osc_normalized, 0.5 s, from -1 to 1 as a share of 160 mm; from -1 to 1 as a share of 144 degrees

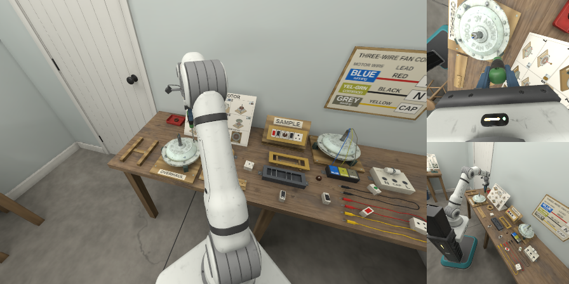R 644 -210 227, 0 0 -100, 90 -44 0, 31. Base. Head -35 43. Camera -8 103 706, 60 -42 -68, -57 -82 0

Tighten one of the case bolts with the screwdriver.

[-0.007, 0.001, -0.001, 0.001, -0.001, 0.185, 0.61, 0.000, 0.000, 0.000, 0.000, 0.000]
